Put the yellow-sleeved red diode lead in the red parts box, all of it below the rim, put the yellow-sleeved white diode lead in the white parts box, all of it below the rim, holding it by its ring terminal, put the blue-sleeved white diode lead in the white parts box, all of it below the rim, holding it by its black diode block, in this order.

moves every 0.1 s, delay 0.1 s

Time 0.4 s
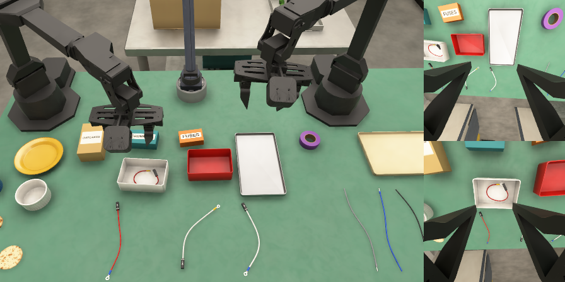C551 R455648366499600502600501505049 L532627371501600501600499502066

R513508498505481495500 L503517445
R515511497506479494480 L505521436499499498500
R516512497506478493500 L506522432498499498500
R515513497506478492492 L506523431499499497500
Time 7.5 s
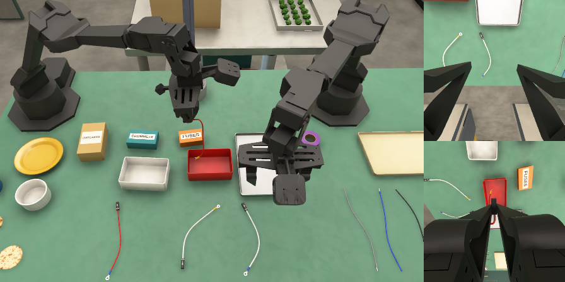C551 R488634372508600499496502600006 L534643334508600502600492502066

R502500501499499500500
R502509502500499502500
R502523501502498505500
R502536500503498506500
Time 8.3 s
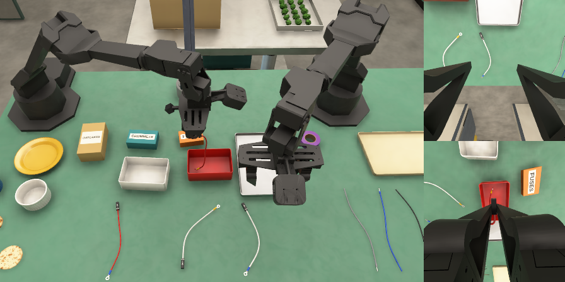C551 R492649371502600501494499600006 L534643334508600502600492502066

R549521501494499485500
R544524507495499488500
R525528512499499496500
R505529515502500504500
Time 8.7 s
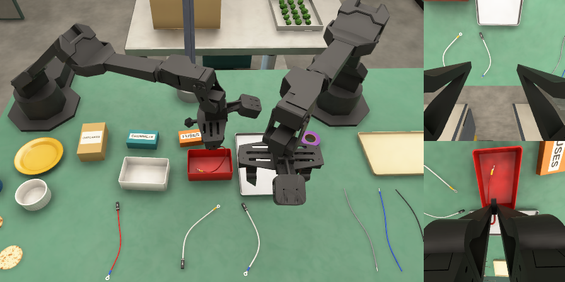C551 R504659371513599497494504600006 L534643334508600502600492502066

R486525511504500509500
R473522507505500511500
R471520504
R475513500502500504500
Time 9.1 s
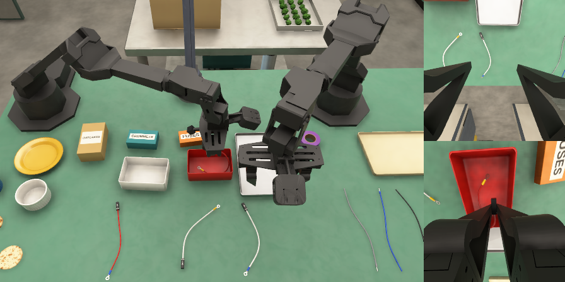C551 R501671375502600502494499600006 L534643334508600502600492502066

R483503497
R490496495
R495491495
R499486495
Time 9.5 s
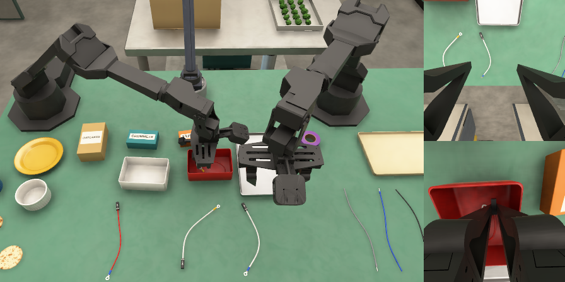C551 R494682375496600504494496600006 L534643334508600502600492502066

hold
hold
R504486498499500497500
hold
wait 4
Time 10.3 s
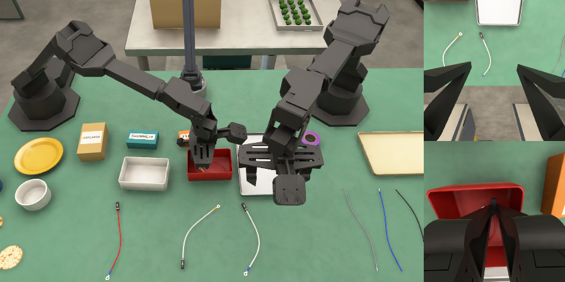C551 R494682375498600504494496600006 L534643334508600502600492502066

hold
hold
R504486498499500497510
hold
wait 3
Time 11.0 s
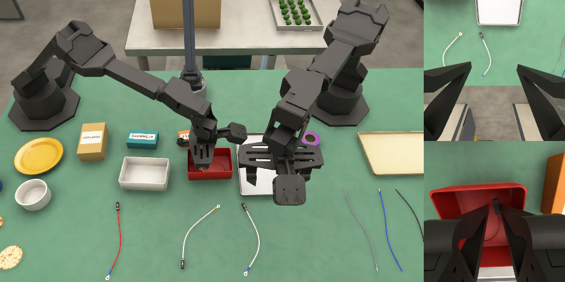C551 R494681375498600504494496600016 L534643334508600502600492502066

hold
R504478496498500497500
R504467494
R506449493498501496500
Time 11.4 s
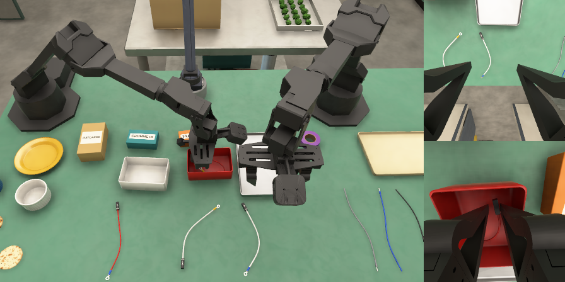C551 R494681375498600504494496600016 L534643334508600502600492502066

R505434491498501496505
R494427484 L498495499498502501500
R479427476498500495508 L495498500499506501491
R463433466 L488503501499512501500
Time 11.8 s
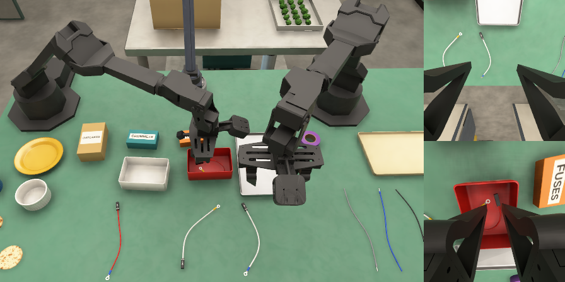C551 R493672374496600504494496600021 L534643334508600502600492502066

R451440460497501494507 L481508503500517501484
R444450459 L474513504500521501500
R441457459497501495506 L470515505500523501492
R440460460 L467516505500525502500
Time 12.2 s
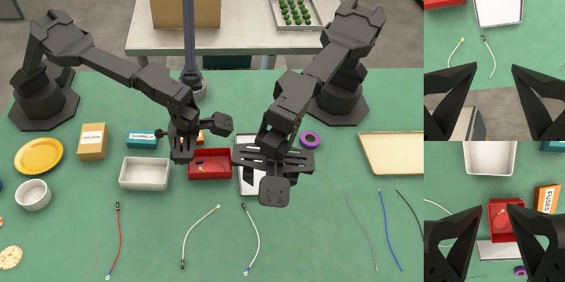C551 R481661364497600504493495600035 L531646334508600502599492487050

R439461460497501495507 L466516505500525502493
R439462459 L466515504500525502500
R438463459497501496507 L467515504500525502492
R438463458 L468515505500525502500
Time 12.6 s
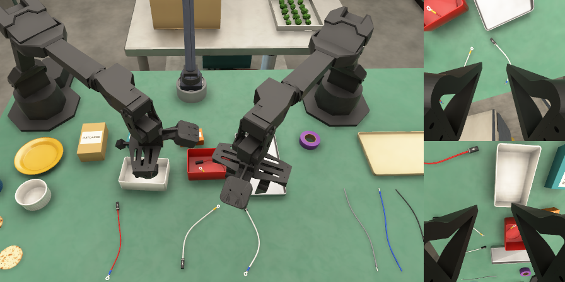C551 R462655352498600505493495600048 L522653336508600502592493461035

R437463459497501497507 L468515505500525502493
R436463459 L470515505500525502500
R438464461497501497503 L473516504500524502500
R446466467 L477523503500518502500
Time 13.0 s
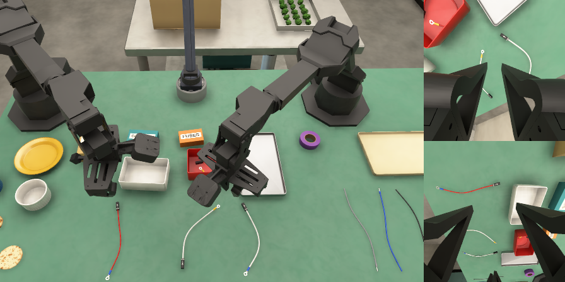C551 R444650339499600505493495600062 L513659338509600502578494438021

R457467473 L481529502499511502500
R471468480 L486533501
R482470486 L491533501
L495525501
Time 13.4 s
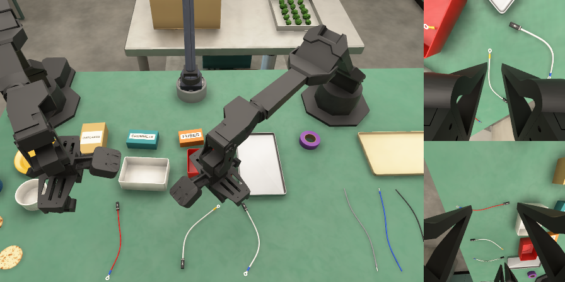C551 R429647330498600507494493600065 L508668339508600501568495426021

R496475495 L497515500
hold
R499478498
hold
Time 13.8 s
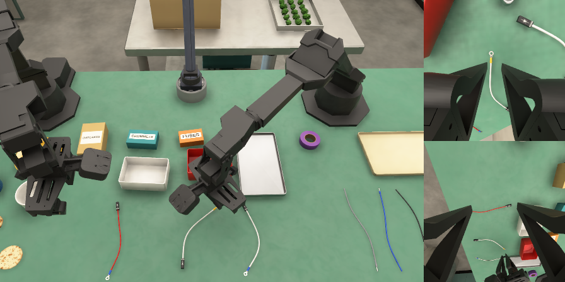C551 R427645329499600506494494600065 L507676339508600501567495426021

hold
L497504501500500501500
L496512501500499502500
L496520501
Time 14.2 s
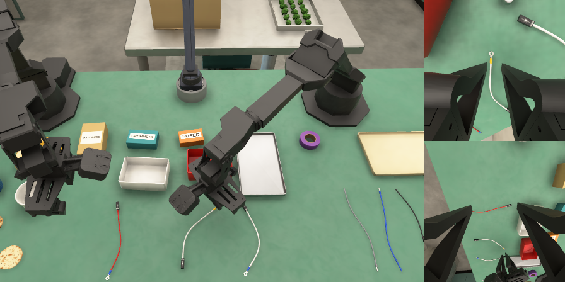C551 R427645329499600506494494600065 L507677339508600501567495426021

L496522500500499502500
L496517500
L497510500
hold
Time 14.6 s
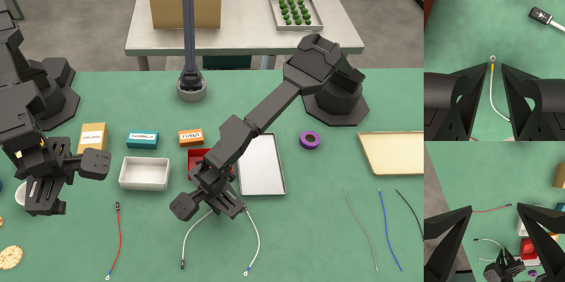C551 R427645329499600506494494600065 L506683339507600502568496426021

L497502500500500501480
hold
hold
hold
hold
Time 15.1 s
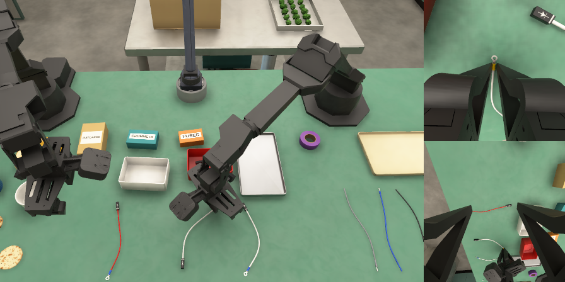C551 R427645329499600506494494600065 L506683339507600502568497426004

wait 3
L498495498498500502500
L497485496496501504500
L495466491494504508500
L493445486491508511500
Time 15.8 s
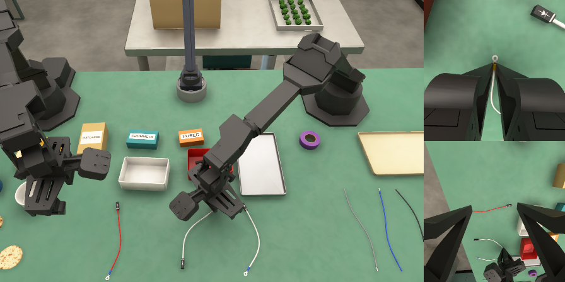C551 R427645329499600506494494600065 L506683339506600501567497426003

L489422478488512514500
L485403473486514516500
L481395473484515517500
L479393479484515517500
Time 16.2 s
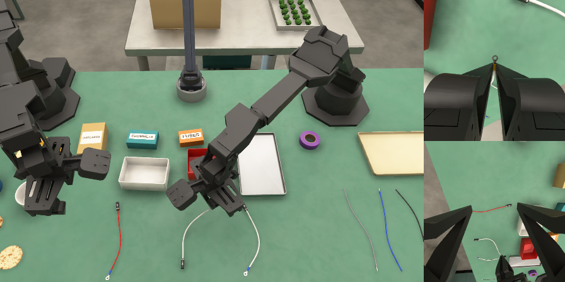C551 R427645329499600506494494600065 L503671334496600494557497418003

L476392489483515517500
L474392501483515517500
L472396515483515516500
L469404529484515515500
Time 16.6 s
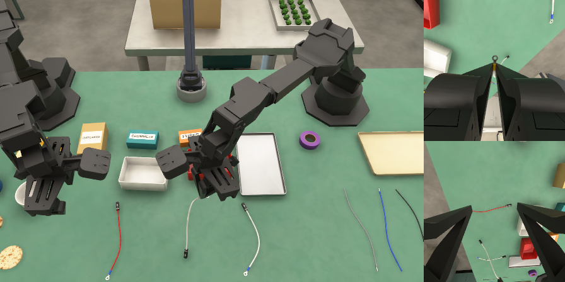C551 R427645329499600506494494600065 L496648330482597484544493411003

L467420542487516512500
L465436550489516509500
L466452555490516506500
L467462555491516504500
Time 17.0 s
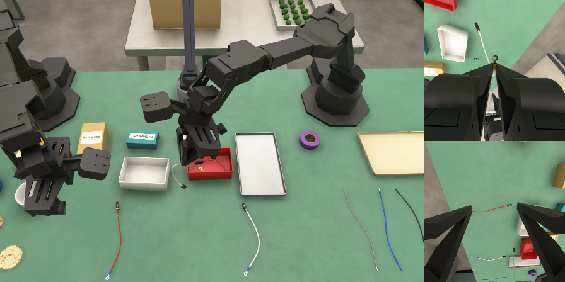C551 R427645329499600506494494600065 L486633342471593478530487405003

L471469552492515503500
L475470546492515503500
L481471539492515504500
L486470532493514504500
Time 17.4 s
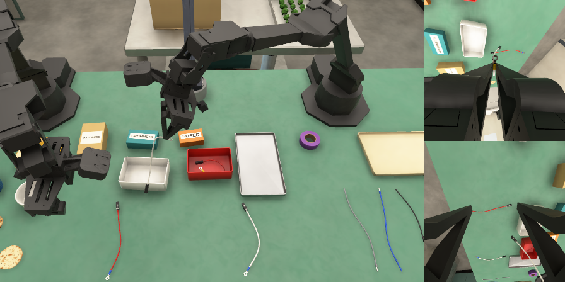C551 R427645328499600506494494600065 L477632356469593479514482403003

L490470524495511503500
L494470517497507502500
L497470511498504502500
L499476506
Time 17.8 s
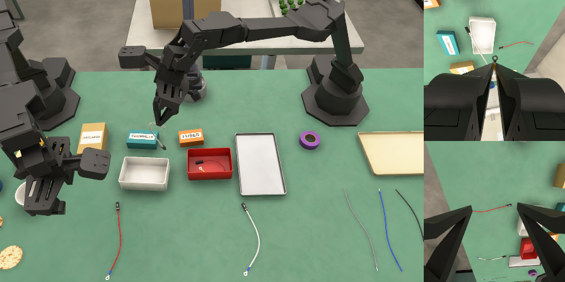C551 R427645328499600506494494600065 L474630363468592480503480402003

hold
hold
hold
hold
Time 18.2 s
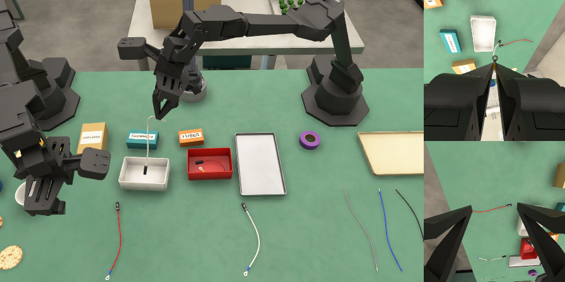C551 R427645328499600506494494600065 L474627364467592480503479402003

hold
hold
hold
hold
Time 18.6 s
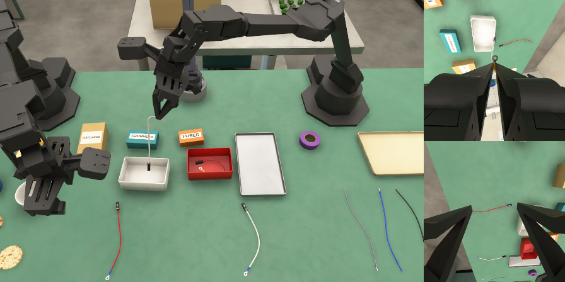C551 R427645328499600506494494600065 L474627364467592480503479402003

hold
hold
hold
hold
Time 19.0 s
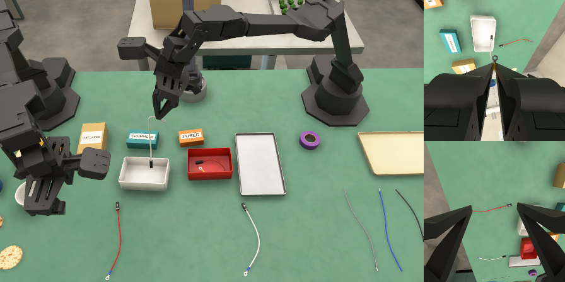C551 R427645328499600506494494600065 L474627364467592480503479402003

hold
hold
hold
hold
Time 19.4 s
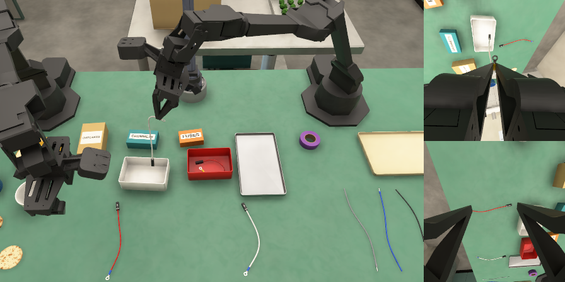C551 R427645328499600506494494600065 L474627364467592480503479402003

hold
hold
hold
hold
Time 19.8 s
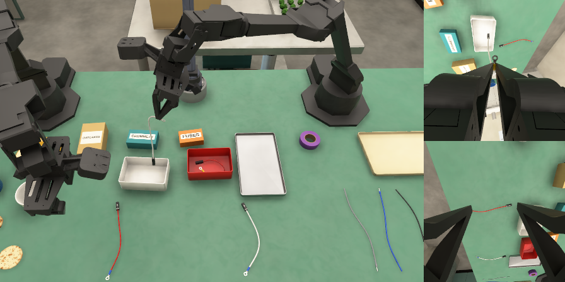C551 R427645328499600506494494600065 L474627364467592480503479402003

hold
hold
hold
hold
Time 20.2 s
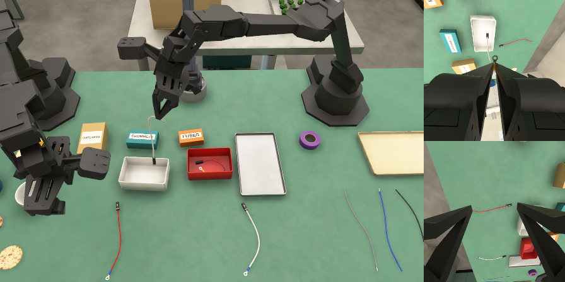C551 R427645328499600506494494600065 L474627364467592480503479402003

hold
hold
hold
hold
